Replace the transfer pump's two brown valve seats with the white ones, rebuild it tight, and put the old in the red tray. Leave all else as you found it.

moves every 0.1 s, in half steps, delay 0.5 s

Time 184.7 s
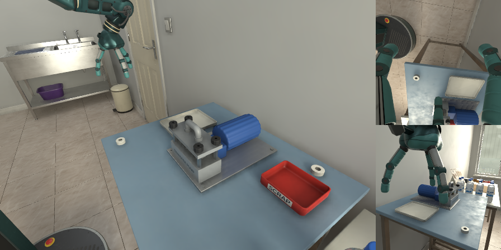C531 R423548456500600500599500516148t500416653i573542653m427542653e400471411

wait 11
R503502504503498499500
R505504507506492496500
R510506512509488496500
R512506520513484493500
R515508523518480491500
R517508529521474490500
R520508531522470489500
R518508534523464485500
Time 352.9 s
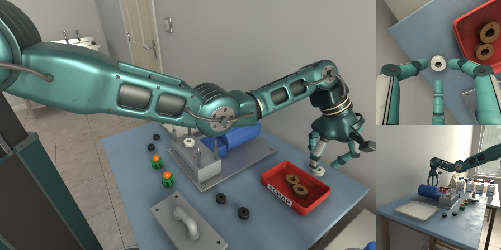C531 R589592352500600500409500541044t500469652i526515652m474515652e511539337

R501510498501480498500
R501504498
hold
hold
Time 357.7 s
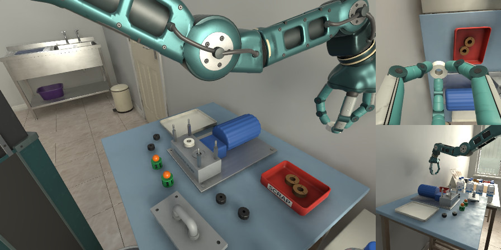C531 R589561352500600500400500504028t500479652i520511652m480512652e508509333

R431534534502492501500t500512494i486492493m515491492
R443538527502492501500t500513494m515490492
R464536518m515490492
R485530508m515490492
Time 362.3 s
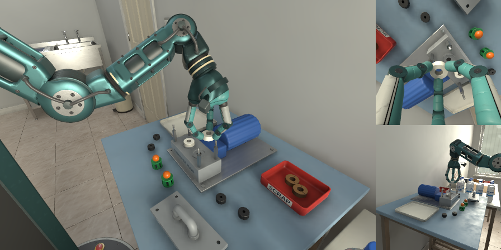C531 R510566356500600500425500566027t500479652i519511651m480512652e440529341

R499524502500502500500m515490492
Rm515490492
Rm515490492
Rt500512495m515490492
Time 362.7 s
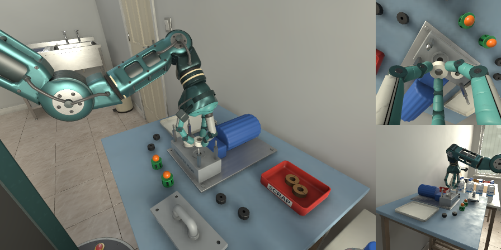C531 R504575360500600500442500581027t500479652i519511651m480512652e437530344

Rm515490492
Rm515490492
R501504498m515490493
R501510498m515490492
R500514500m515490492
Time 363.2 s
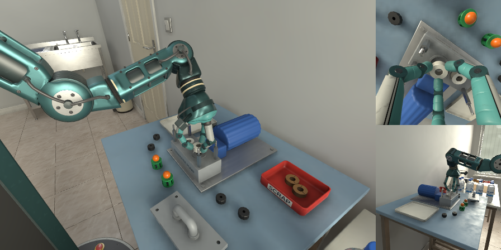C531 R504579361499600500443500582027t500479652i519511651m480512652e437530344

R500516500m515490492
R500514500m515490492
R500512500501500498500m515490492
R500508500m515490492
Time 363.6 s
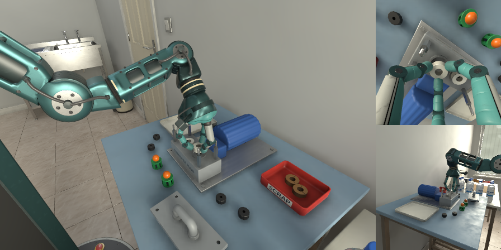C531 R504580361499600500443500582027t500479652i519511651m480512652e437530344

Rm515490493
Rm514490493
Ri486491493m514490493
Ri486491493m515490492
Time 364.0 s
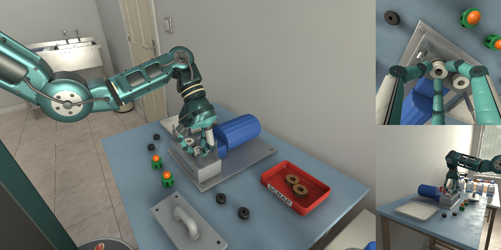C531 R504583361500600500443500582027t500479652i519511651m480512652e437530344

Rt500506498i493495497m508495497
Rt500501500i499500500m501500500
Rt500499500i501500500m499500500
Rt500498500i501501500m499501500
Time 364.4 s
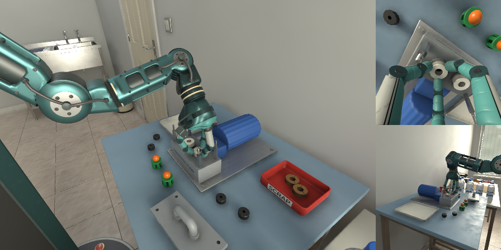C531 R504584361500600500443500582027t500479652i519511651m480512652e436531344

Ri502501500m498501500
Rt500497500i502501500m498501500
Rt500497500i503502500m497502500
Rt500496500m499501500
Rt500497500m499501500
hold
R500492500t500499500
R498476499t500499500
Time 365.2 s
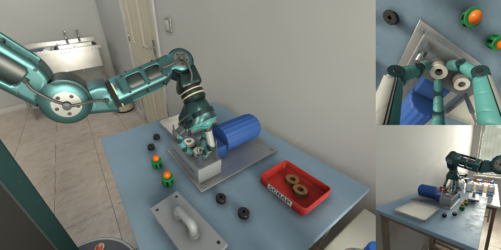C531 R504584361500600500443500582034t500476652i522513652m477513652e436531344

R494458499
R487440500
R464446500
R434472498
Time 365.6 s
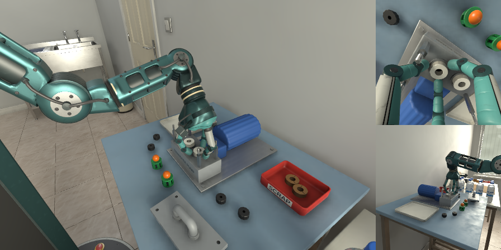C531 R504584361500600500443500582039t500472653i524514652m476514652e436531344

R421502484499498502500
R424520464
R439534448
R455544443
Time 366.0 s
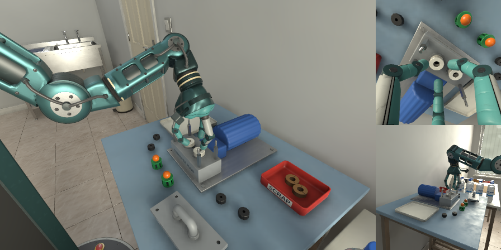C531 R502573361501600500443500582040t500471653i524514652m476514652e436531344

R471548456500498500500
R485546477
R495534493
R498516499
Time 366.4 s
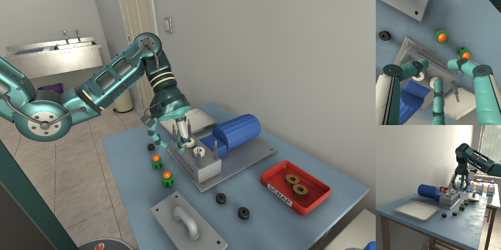C531 R486574356500600500442500582040t500471653i524514652m476514652e424538339

hold
hold
hold
R501516498t500501500m501500500
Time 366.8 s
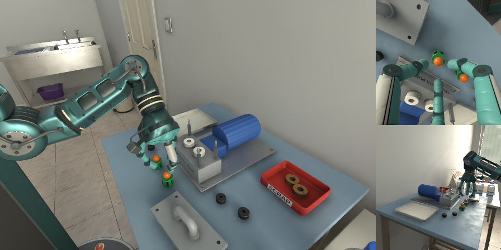C531 R480584348500600500441500581040t500471653i524514652m476514652e414544332

R503532499t500505498i495497498m505497498
R500534500t500502500i499499500m502499500
R500526500t500502499i498499499m503498499
R500514500t500506498i493496497m508496497
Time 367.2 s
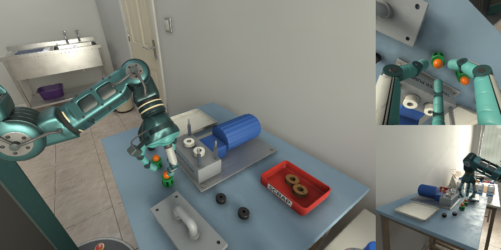C531 R480585348500600500442500581040t500471653i524514652m476514652e413544331

Rt500501500i500500501m501500500
Rt500504499i495497499m505497498
Rt500497502i503502503m496502503
Rm496502502
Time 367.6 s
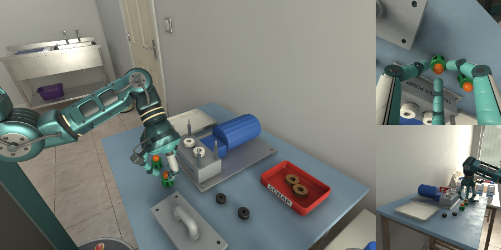C531 R480591347500600500441500581034t500474652i522513651m478513652e413544331

hold
Rt500504500i496498500m503498500
Rt500505500
Rt500505500i495497500
Rt500504500i496498500m504498500
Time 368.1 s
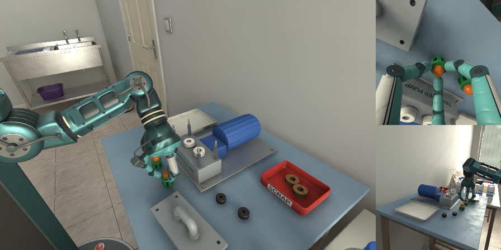C531 R480592347500600500442500581026t500478651i519511651m482510650e412544331

Rt500505500i496498500m504498500
Rt500505500i495497500
Rt500501500i499499500m501500500
Rt500503498i495497497m505497497
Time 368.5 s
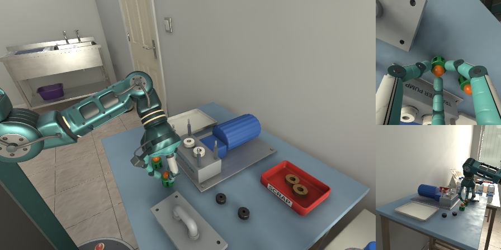C531 R480592347500600500442500581026t500478652i519511652m481511652e412544331

Rt500506496i491495494m509495495
Ri491495495
R502492501
R501476503500498500500
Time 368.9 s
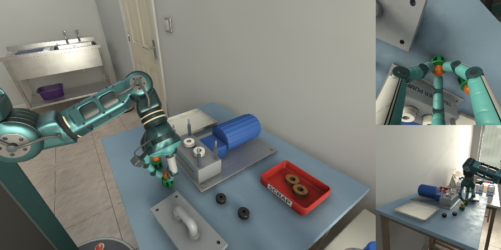C531 R480592347500600500442500581018t500483653i515509653m484509653e412544331

R506462510500490500500
R512460520500478500500
R517464529500470500500
R519470532500466500500
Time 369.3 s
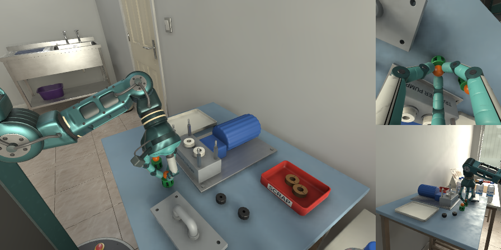C531 R480592348500600500442500581017t500483652i514508652m485509652e412544331

R520478531499466502500
R521480529500466500500
R523480525502468501500
R527480523502468501500
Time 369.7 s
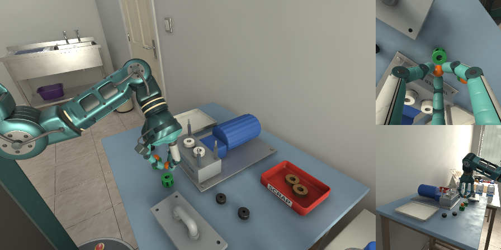C531 R482585351500600500433500574017t500483652i514508652m485509652e414543332

R532480516501466498500
R535482511501466498500
R536482505501468498500
R536484500500468500500
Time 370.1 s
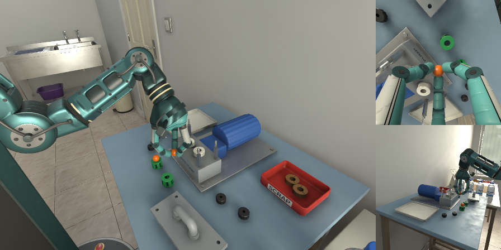C531 R487579357500600500416500554017t500483652i514508652m485509652e417542335

R536488500500468500500
R536492500500468500500
R531502500501472498500
R520518501501480498500
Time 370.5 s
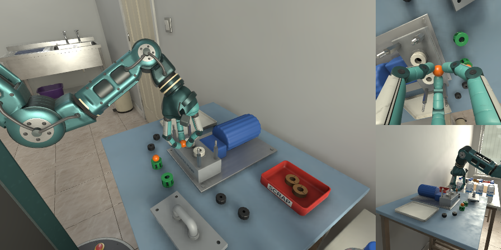C531 R494575361500600500405500531017t500483652i514508652m485509652e422540336

R509522500500490500500
hold
hold
hold
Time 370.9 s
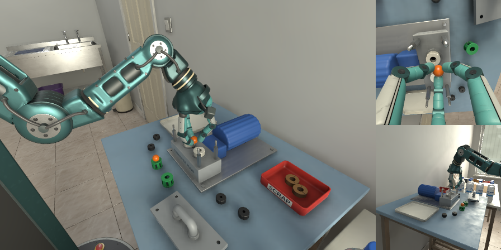C531 R502573361500600500400500507017t500483652i514508652m485509652e427538336

R500500500
R502504501
R502510501
R503514499
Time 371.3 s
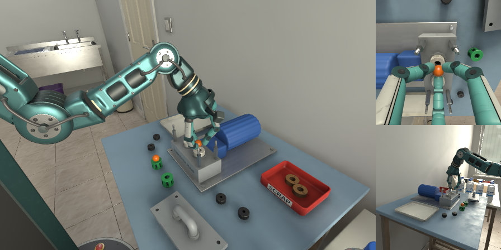C531 R504576361500600500400500500017t500483652i514508652m485509652e428537336

R501516498
R500516500
R500512500
R500508500
hold
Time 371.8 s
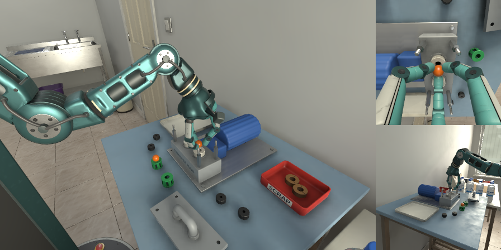C531 R504577361500600500400500500017t500483652i514508652m485509652e428537336

hold
Rt500504498i494497497m506496497
R500500500t500501499i498499499m502499499
Rt500499500i501500500m499500500
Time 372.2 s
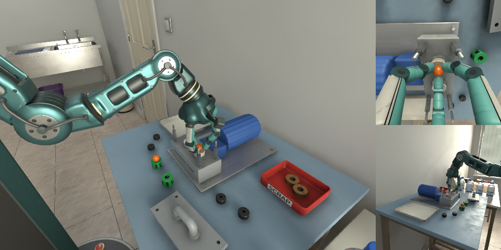C531 R504580361500600500400500500017t500483652i514508652m485509652e428538335

Rt500499500i501501500m499501500
Rt500498500i502501500m498501500
Rt500497500i502501500m498501500
Rt500494500i506503500m495503500
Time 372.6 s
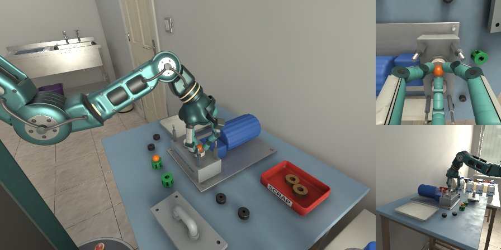C531 R504581361500600500400500500017t500483652i514508652m485509652e428538335

Rt500489500i510506500m491505500
Rt500491501
hold
hold
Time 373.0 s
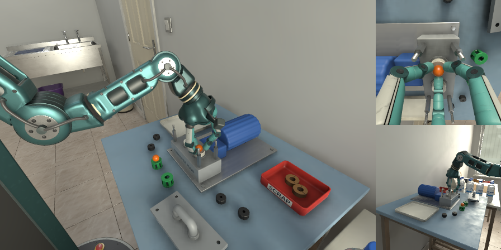C531 R504581361500600500400500500021t500481652i516509652m483510652e428538335

Rt500499500
R500496500
R498482499
R493466496
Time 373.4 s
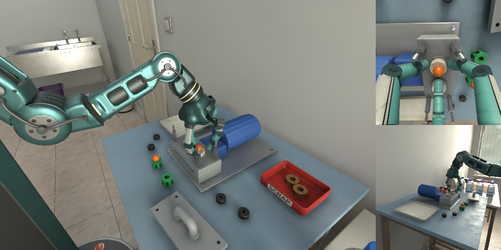C531 R504581361500600500400500500041t500471652i525514652m475514652e428538335

R471464483
R444474469
R424496459
R418518454
R425542457
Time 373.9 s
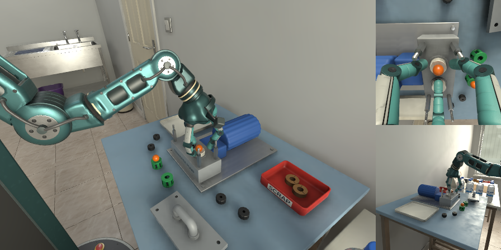C531 R504579361500600500400500500044t500470652i526515652m474515652e428538335

R442558468500502500500
R467560481
R486552493
R496530498
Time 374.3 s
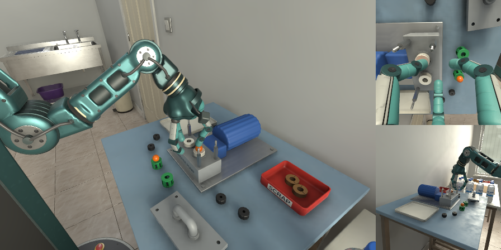C531 R493574355500600500400500500044t500470652i526515652m474515652e419542331

R500510500
hold
hold
R500514500
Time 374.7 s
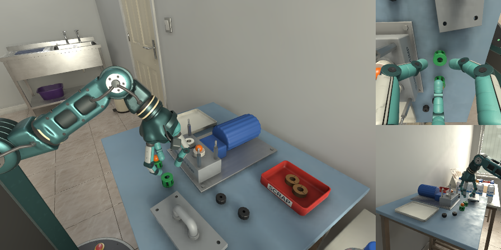C531 R481585348501600500400501501044t500470652i526515652m474515652e404546325

R501530498
R501534498
R500526500
R498514499
